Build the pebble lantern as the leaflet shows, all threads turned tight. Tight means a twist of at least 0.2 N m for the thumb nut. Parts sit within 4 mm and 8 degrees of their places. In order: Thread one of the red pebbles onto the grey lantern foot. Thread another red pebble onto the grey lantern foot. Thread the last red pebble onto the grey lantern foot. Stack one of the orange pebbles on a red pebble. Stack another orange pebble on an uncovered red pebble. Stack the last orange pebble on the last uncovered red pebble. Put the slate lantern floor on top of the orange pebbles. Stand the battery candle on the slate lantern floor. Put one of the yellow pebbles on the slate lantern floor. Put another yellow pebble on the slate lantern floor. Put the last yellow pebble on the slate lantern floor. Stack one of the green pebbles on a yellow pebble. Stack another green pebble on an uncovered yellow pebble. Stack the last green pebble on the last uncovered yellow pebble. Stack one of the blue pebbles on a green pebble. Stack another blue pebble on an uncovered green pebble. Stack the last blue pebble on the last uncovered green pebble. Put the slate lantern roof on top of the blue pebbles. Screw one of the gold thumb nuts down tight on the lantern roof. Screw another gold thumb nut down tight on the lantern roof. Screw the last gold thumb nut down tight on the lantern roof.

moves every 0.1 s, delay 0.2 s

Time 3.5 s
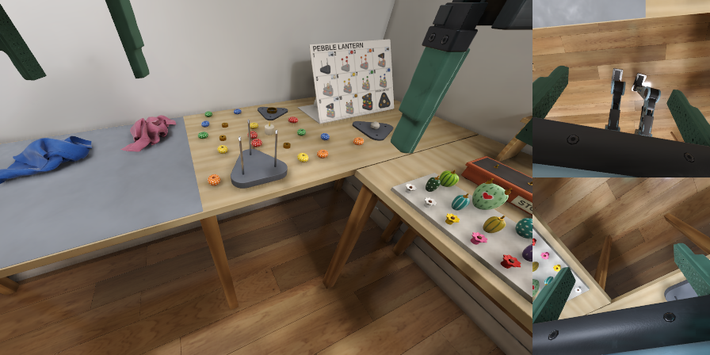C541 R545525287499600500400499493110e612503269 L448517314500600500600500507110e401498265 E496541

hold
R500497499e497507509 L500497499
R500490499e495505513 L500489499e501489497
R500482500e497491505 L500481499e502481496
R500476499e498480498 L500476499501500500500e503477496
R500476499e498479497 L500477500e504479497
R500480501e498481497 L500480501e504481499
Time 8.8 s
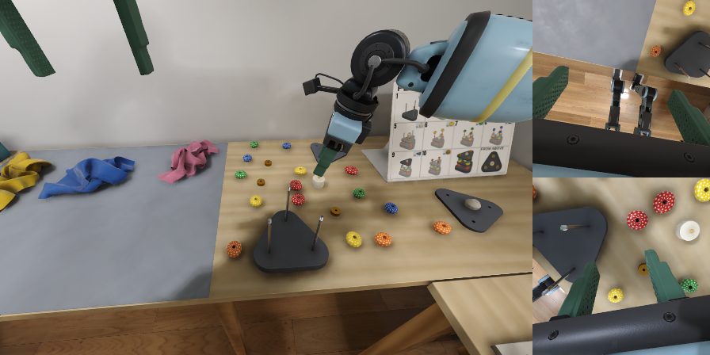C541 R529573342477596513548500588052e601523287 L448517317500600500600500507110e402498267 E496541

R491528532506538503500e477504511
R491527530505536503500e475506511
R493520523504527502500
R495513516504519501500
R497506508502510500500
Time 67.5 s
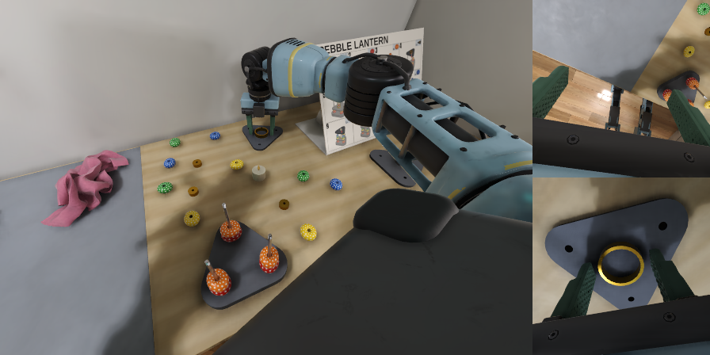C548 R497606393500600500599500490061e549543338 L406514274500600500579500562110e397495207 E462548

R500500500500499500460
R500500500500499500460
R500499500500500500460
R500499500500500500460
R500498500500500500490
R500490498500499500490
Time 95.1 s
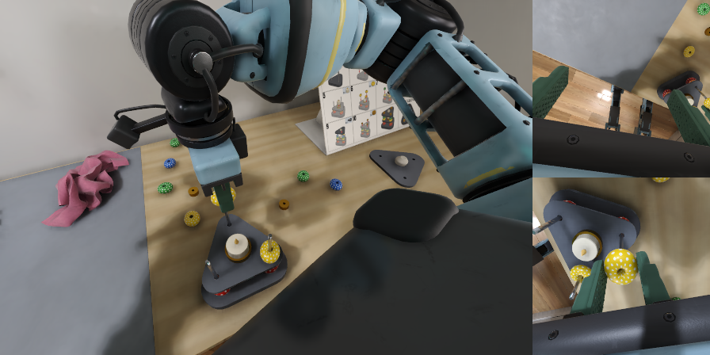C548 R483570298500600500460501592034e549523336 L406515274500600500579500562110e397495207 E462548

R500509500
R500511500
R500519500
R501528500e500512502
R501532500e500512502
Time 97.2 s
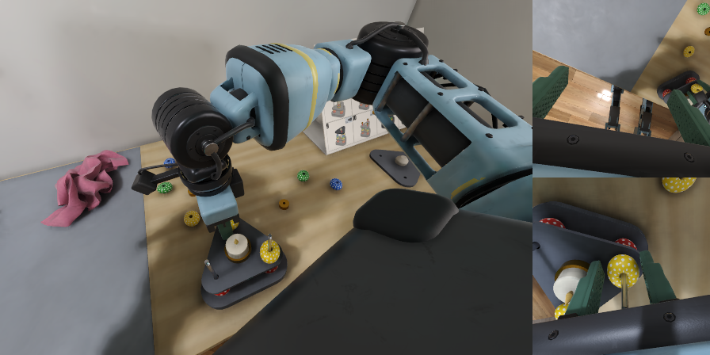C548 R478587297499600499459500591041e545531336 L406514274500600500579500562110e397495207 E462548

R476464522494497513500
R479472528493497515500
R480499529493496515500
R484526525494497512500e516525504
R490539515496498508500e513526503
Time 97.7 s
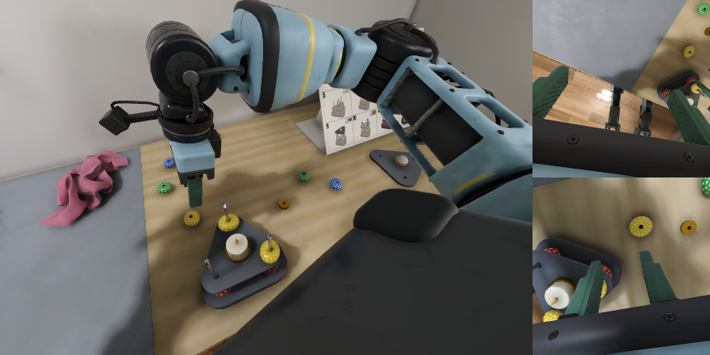C548 R465577309476596487454501589041e551534338 L406514274500600500579500562110e397495207 E462548

R495538508498499505500e507522501
R498529504499500503500e504515500
R499516502
R500507500
hold
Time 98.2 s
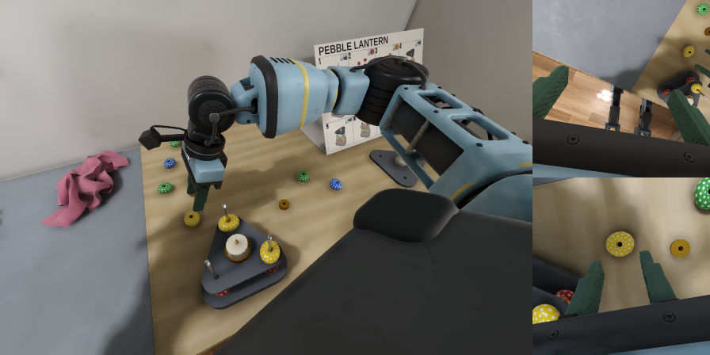C548 R462593314467593482453500588041e555544338 L406515274500600500579500561110e397495207 E462548

hold
R500501498505500490514
R500501497510500481500
R499500497512501478500
R500500498512501479500
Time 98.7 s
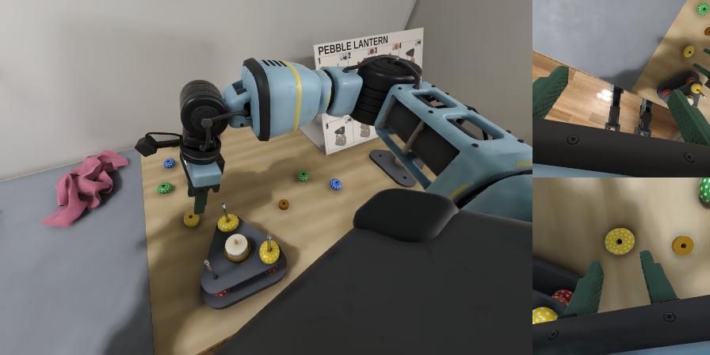C548 R462594313481597489453501588055e547541337 L406514274500600500579500561110e397495206 E462548

R500500499507501488500
hold
R501500500500500499500
hold
hold
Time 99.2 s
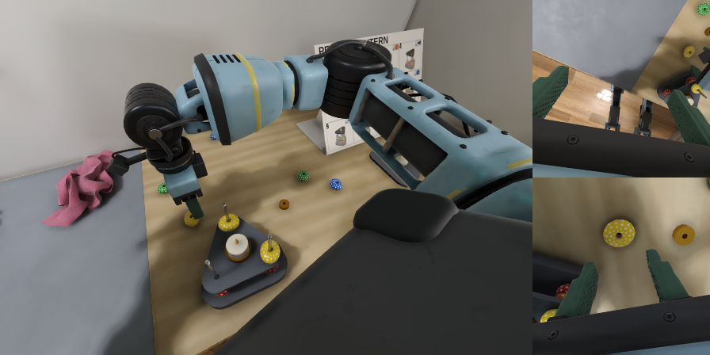C548 R462594312500600500454501589055e535536334 L406514274500600500579500562110e397495206 E462548

hold
hold
R496509499
R491517497
R490523496
R491524496
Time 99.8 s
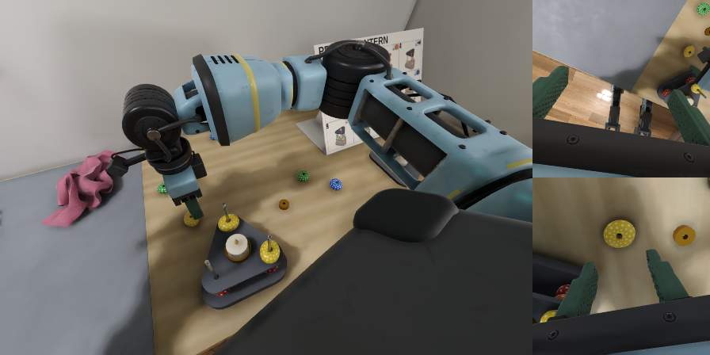C548 R460597312501600499454501589055e533538334 L406515274500600500579500562110e397495207 E462548

R494520498
R498515500
R500508500
hold
hold
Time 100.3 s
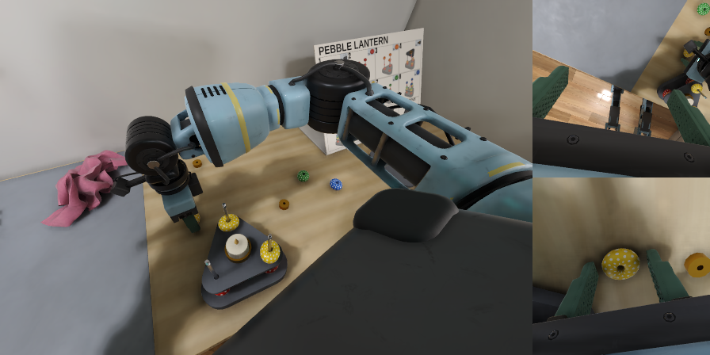C548 R457607311501600499454501589055e530544333 L406515274500600500579500562110e397495207 E462548

R500500500500500500460
R500500500500500500460
R500500500500500500460
R500500500500500500490
R500498500500500500490
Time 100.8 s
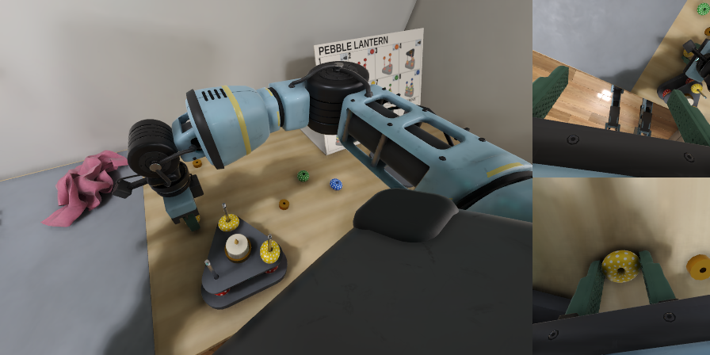C548 R457607311501600500454501589040e530544333 L406515274500600500579500561110e397495207 E462548

R500490500500500500490
R501479499
R503467497500499500500e504478501
R505457495500497500500e503474500
R506450493500496500500e506474500
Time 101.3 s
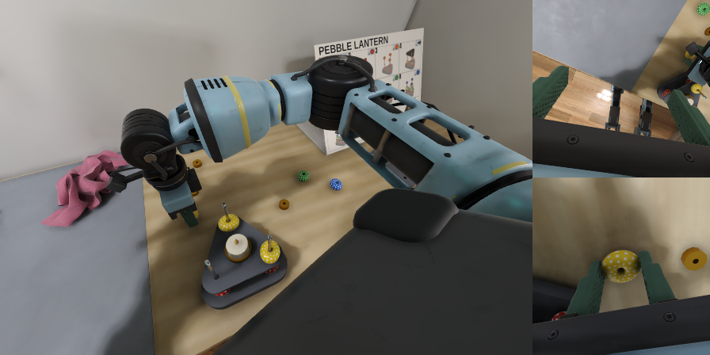C548 R458601310500600500454501589040e530541333 L406515274500600500579500562110e397495206 E462548

R507448491500496500500
R509449489500496500500
R512451487500495500500
R518456482500492499500
R524464475499489499500
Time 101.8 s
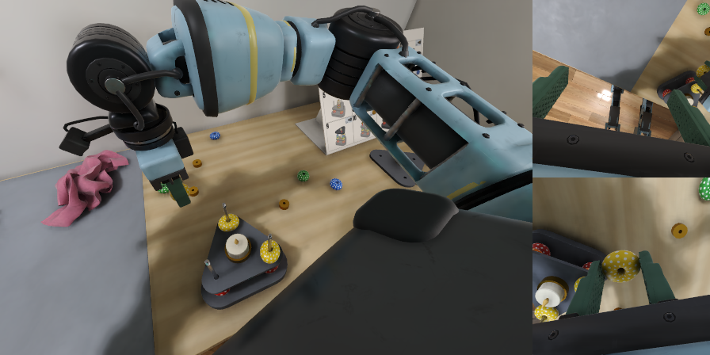C548 R463571305500600500446500584040e534524332 L406514274500600500579500561110e397495207 E462548

R530480468499486500500e513486500
R533496465500484500500
R533508465500485499500
R529515469499487499500
R522516477499490500500
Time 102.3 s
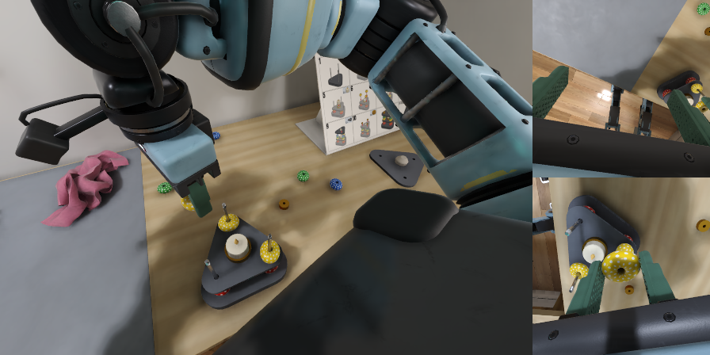C548 R479563288500600501426500568040e540519333 L406514274500600500579500562110e397495207 E462548

R513513486499493500500
R507508493
hold
hold
hold
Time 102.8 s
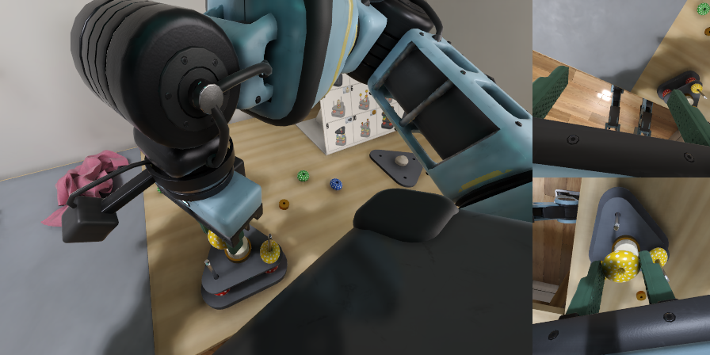C548 R486568281500600500419500559040e541522334 L406514274500600500579500562110e397495207 E462548

R494500493
R488501486
R487502486
R490503489e486496494
R494504493
R497505496
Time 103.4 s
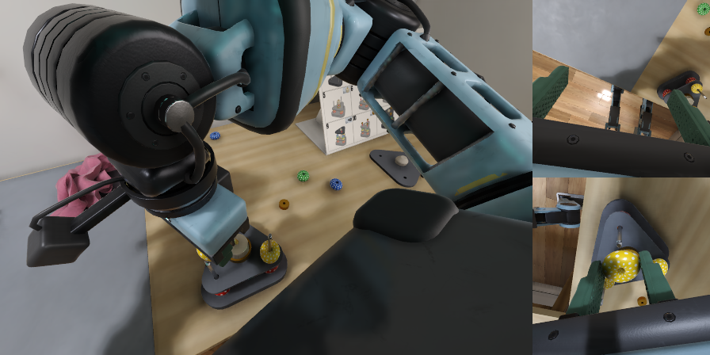C548 R481569276501600500419501559040e533520331 L406514274500600500579500561110e397495207 E462548

R499508498
R500509500
R500510500
R500511500
R500519500
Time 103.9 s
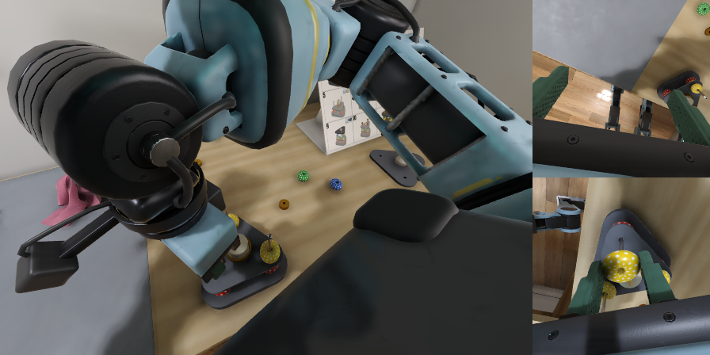C548 R480573274500600500419501559040e532522331 L406514274500600500579500562110e397495207 E462548

R500528500
R500532500
R500530500
R500520499e498510501
R500510499e499503500
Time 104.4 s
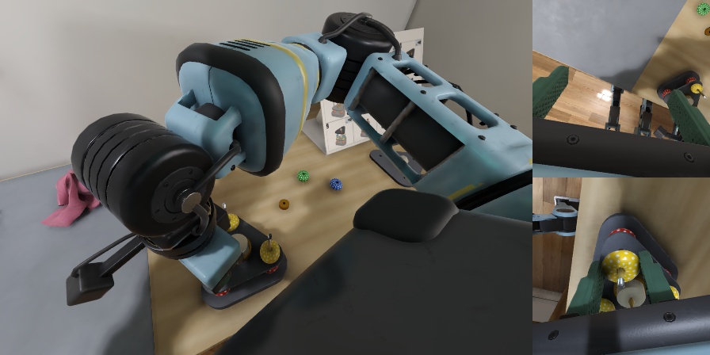C548 R480586274500600500419501559040e530531332 L406514274500600500579500561110e397495207 E462548

R500503500
R500501500
hold
hold
R500501500500500500513
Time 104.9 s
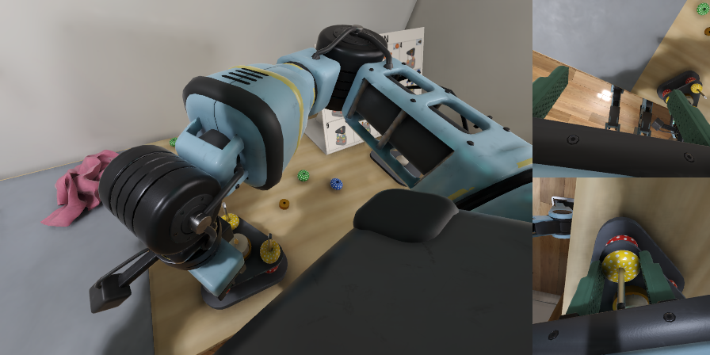C548 R480590274500600500419500559040e530532332 L407514274500600500579500562110e397495207 E462548

hold
hold
hold
R499499499
R495494493
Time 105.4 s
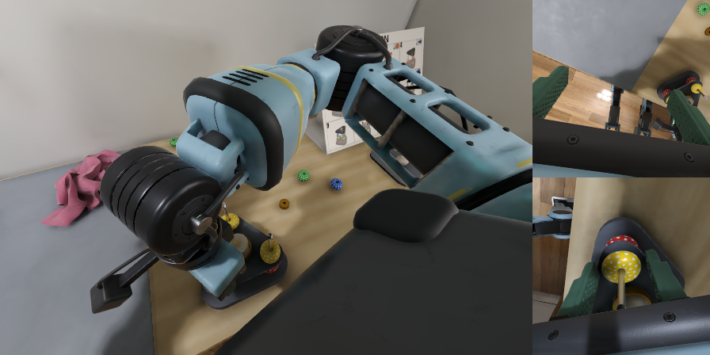C548 R480590274500600500419500559053e530532332 L406514274500600500579500562110e397495207 E462548

R489487490
R482479497500503500500
R476474510500506500500
R473479531500509500500
R471489548500511500500e509495503
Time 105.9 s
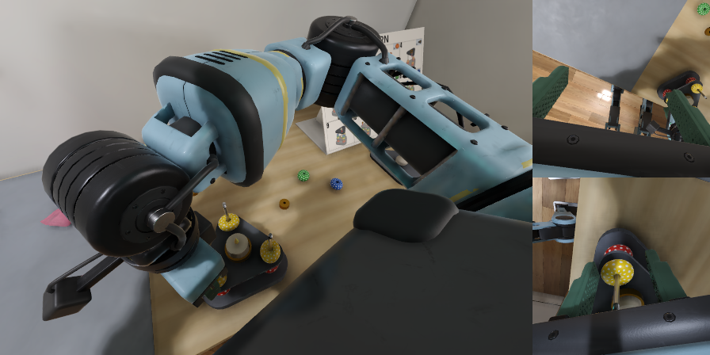C548 R473581273500600500422500563053e525527329 L406514274500600500579500562110e397495207 E462548

R471502556500513500500
R471513557501513500500
R471521556501512500500
R471523556501512500500
R472522555501513500500
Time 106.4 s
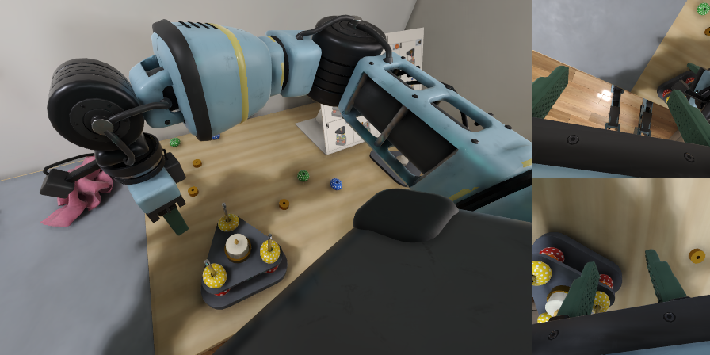C548 R458582299501600499437501577053e528529331 L406514274500600500579500561110e397495207 E462548

R472520555501513501500
R473517551501511501500
R476512545501510500500
R483508533501507500500
R489505522501505501500
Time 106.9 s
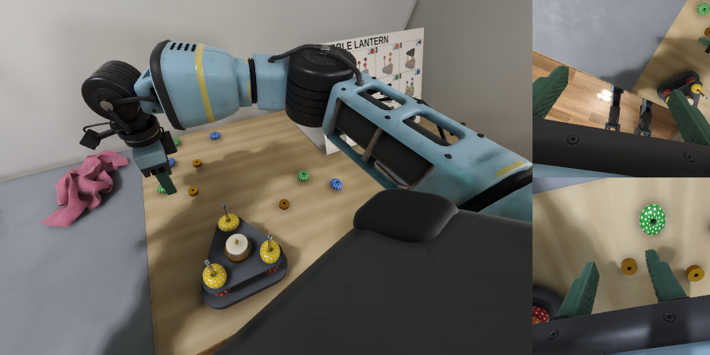C548 R442593331501600499458501591053e518537327 L406514274500600500579500562110e397495206 E462548

R494503511
hold
hold
R500500500
R499501500500500500495
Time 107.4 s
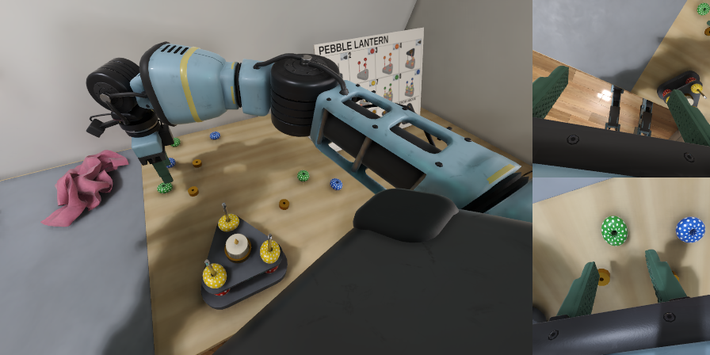C548 R439594337500600500462500592053e514539325 L406514274500600500579500561110e397495207 E462548

R495508498500499500500
R491516495500497500500
R489522493500496500500
R490524493500496500500
R494521496
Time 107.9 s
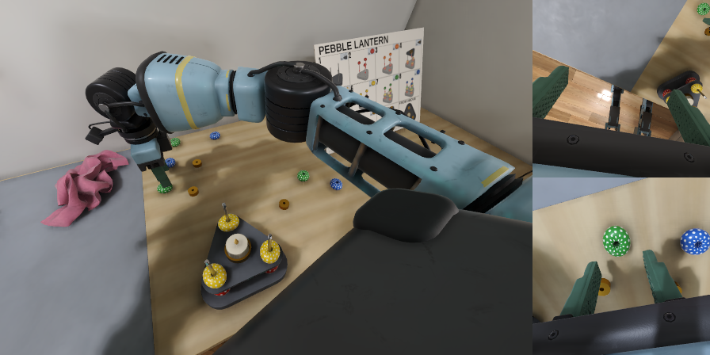C548 R435600335500600500458500591048e511542323 L406514274500600500579500562110e397495207 E462548

R498515499500499500500
R500508500
R500502500
hold
hold
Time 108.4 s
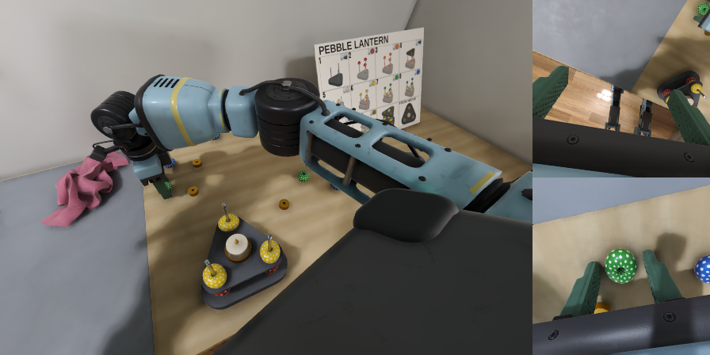C548 R434607334500600500456501590048e509546321 L406514274500600500579500562110e397495207 E462548

R500500500500500500460
R500500500500500500460
R500500500500500500460
hold
R501495500
R503486501
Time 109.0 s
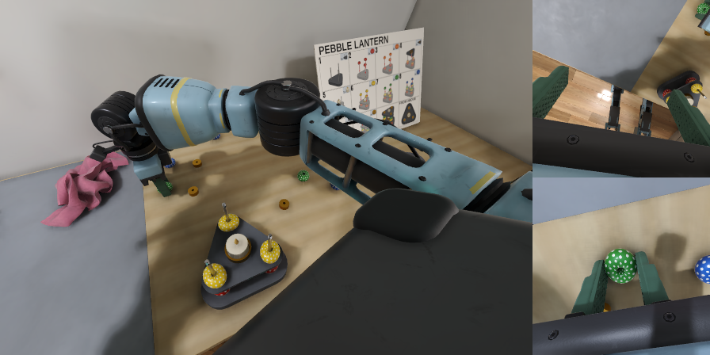C548 R434607334500600500456501590032e509546321 L406514274500600500579500562110e397495207 E462548

R512479505
R527478511e529484519
R539479513
R545480510500501500500
R547479502
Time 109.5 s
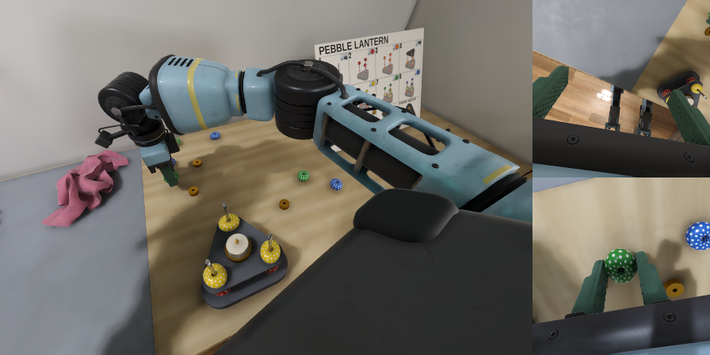C548 R445597338500600500456500590032e521539329 L406514274500600500579500561110e397495207 E462548

R547478493499501499500
R546477487
R543477481
R540476476499501500500
R538476471e534486502 Le500500499
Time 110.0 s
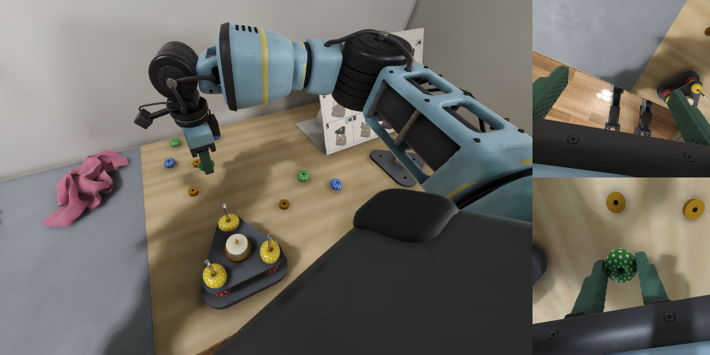C548 R470585333500600500457500590032e546533337 L406514274500600500579500561110e397495206 E462548

R533477467e527486500
R529477461500501499500e520487499
R523479458e511487498
R517482458e503486497
R511485463
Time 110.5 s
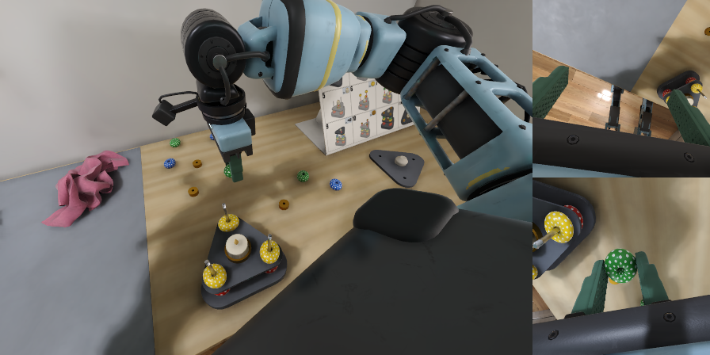C548 R487573314500600501459499591032e560526337 L406515274500600500579500562110e397495206 E462548

R506489472499501500500
R503494483
R501498493
hold
hold
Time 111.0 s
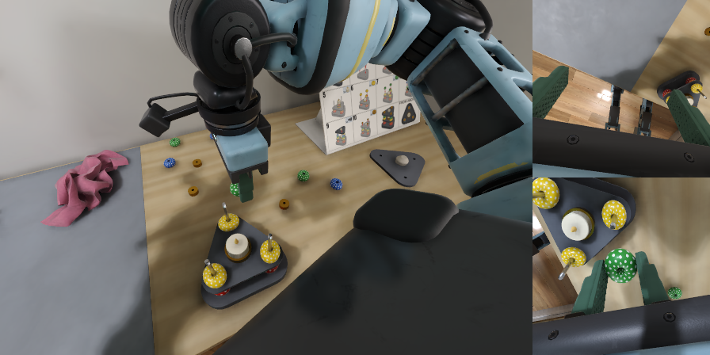C548 R491568301500600500460500592032e559521336 L406514274500600500579500562110e397495207 E462548

R491500496
R483501493
R482502493
R486503495
R491504496
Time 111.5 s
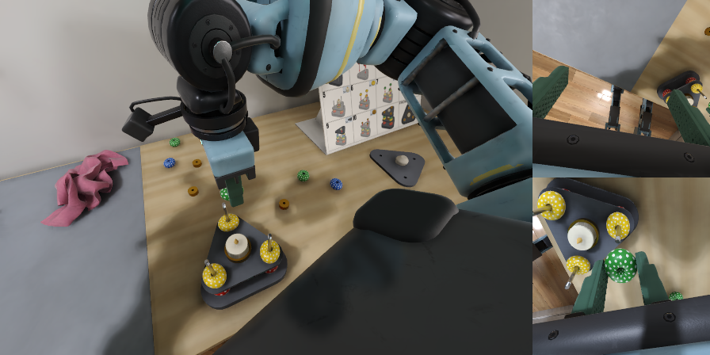C548 R486568299501600500460501592032e553521335 L406514274500600500579500562110e397495207 E462548

R495505498
R498507499
R500509500
R500510500
R500510500
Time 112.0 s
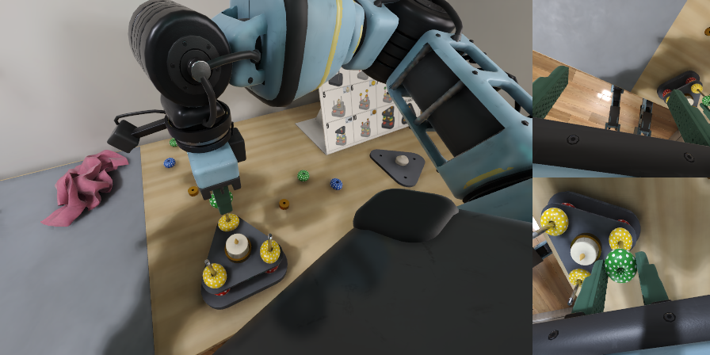C548 R483572298500600500460501592032e549523335 L406514274500600500579500562110e397495207 E462548

R500515500e501503501
R500519500e500505501
R500521500
R500520500
R500514500
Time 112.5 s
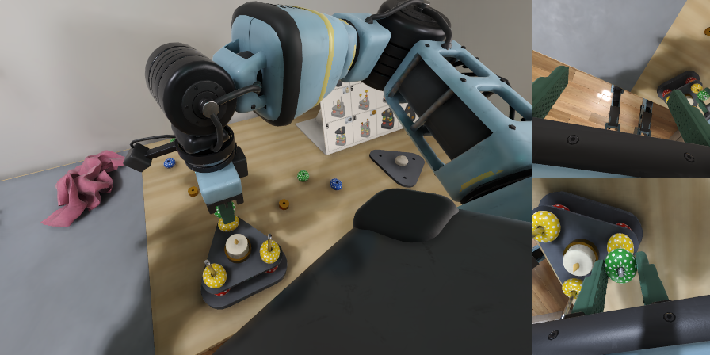C548 R483581298500600499460501592032e549527336 L406514274500600500579500561110e397495207 E462548

R500509500
R500504500
hold
hold
R500500500500500500513
hold
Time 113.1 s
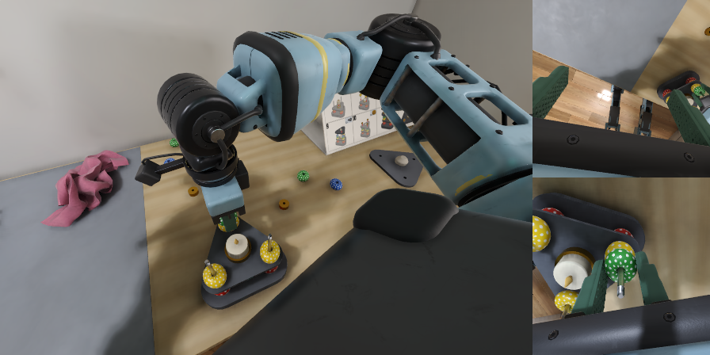C548 R483585298500600499460501592032e549529337 L406514274500600500579500562110e397495207 E462548

hold
hold
R503497501
R510492504
R519489510500502500500
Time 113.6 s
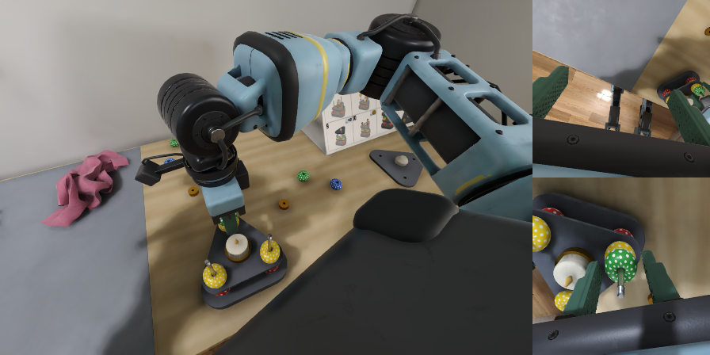C548 R483585298500600499460500592045e549529337 L406514274500600500579500562110e397495207 E462548

R527489517500504500500
R534496526500509500500
R539506534500516500500
R542513539500520499500e557511494
R543515541500521499500e556511489
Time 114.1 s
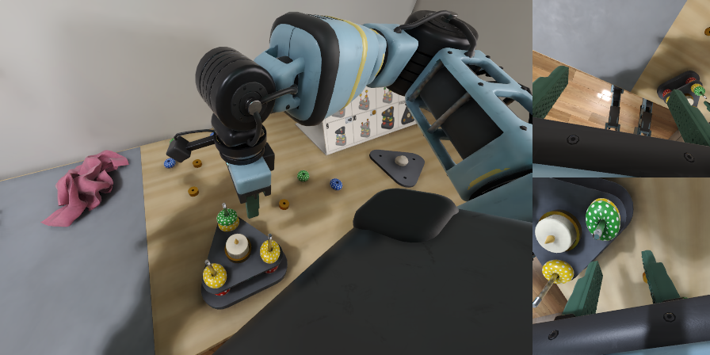C548 R497582308500600500470500595045e571531337 L406514274500600500579500562110e397495207 E462548

R543516541500521499500e553512486
R543516541501521500500e548512483
R540514538501520500500
R535512534500518499500
R527509527500513499500
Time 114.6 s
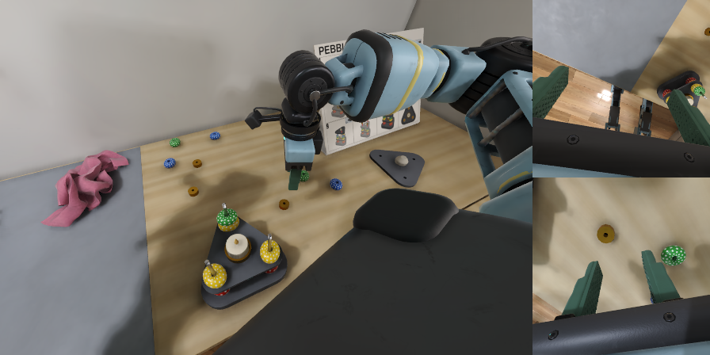C548 R521590330500600500510500599045e599537328 L406514274500600500579500562110e397495206 E462548

R520507519501509500500
R511504511501506500500
R504501504
hold
hold
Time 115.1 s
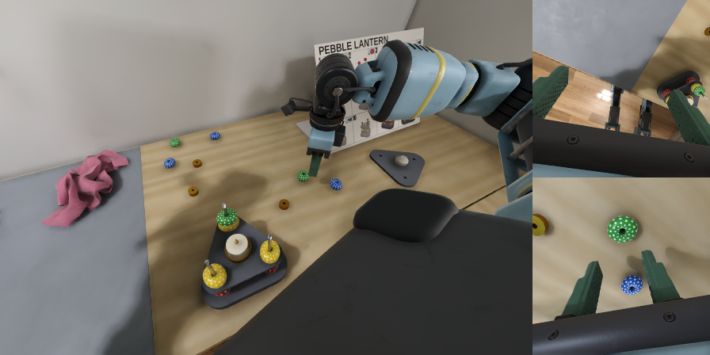C548 R532594341500600500529500596045e606539324 L406514274500600500579500562110e397495206 E462548

hold
R495508503500500500507
R490517505500501500500
R488523506
R488525506500501500500
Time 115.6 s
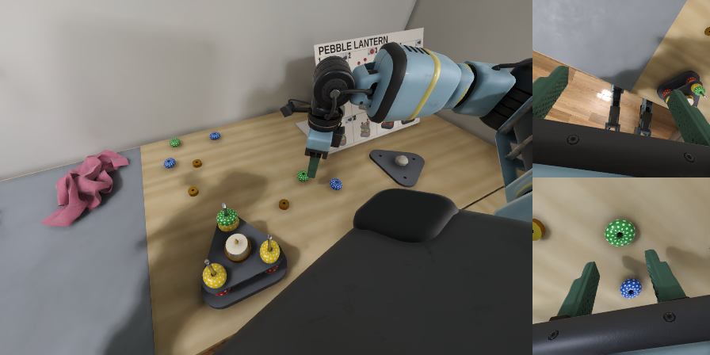C548 R530598342500600500530500595052e604540326 L406514274500600500579500562110e397495207 E462548

R493522504
R498515501
R500507500e498498501
hold
hold
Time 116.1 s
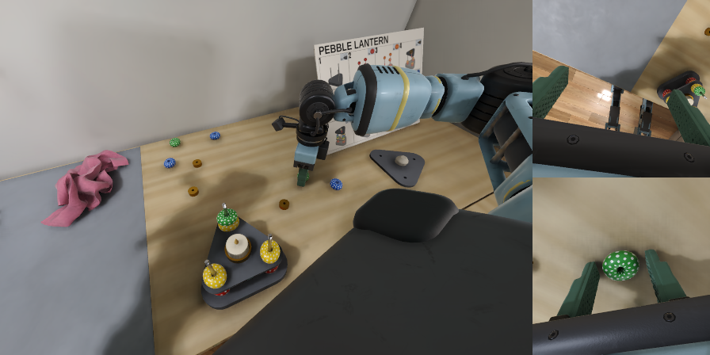C548 R527607344501600499531500595052e601542328 L406514274500600500579500562110e397495206 E462548

hold
R500500499500500500460
R500500499500500500460
R500500500500500500460
R500500500500500500462
